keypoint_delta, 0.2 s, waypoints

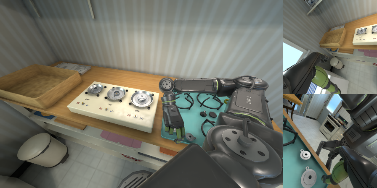R 153 433 201, 4 97 -22, 15 -22 -96, 64, tips 15 7 124, 24 86 125, 6 86 125, -10 40 66, -22 39 59. L -478 73 -45, 0 100 0, 52 0 -85, 96, tips 15 12 123, 21 -106 124, 4 -106 125, -13 -107 122, -28 -104 102. Base. Head -32 43. Camera 1363, 0 68 73, 100 0 0

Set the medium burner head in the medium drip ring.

R508489512496494524495514530t500501500i500500500m500500500r500500500l500500500 L500500500 B500500500
